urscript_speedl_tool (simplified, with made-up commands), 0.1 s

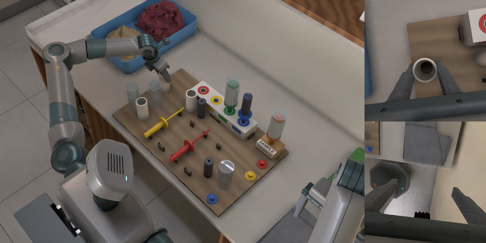R 340 983 404, 0 100 0, 68 0 -74, 128. L -84 1370 1294, 25 94 23, 68 0 -74, 47. Base. Camera 1461, 0 80 60, 100 0 0

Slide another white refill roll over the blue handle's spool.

right: speedl(in_tool([0.000, 0.000, 0.000, 0.00, 0.00, 0.00]), a=5)
right: rq_move(0)
left: speedl(in_tool([0.000, 0.000, 0.000, 0.00, 0.00, 0.00]), a=5)
left: rq_move(168)
set_base([0.000, 0.000, 0.00])
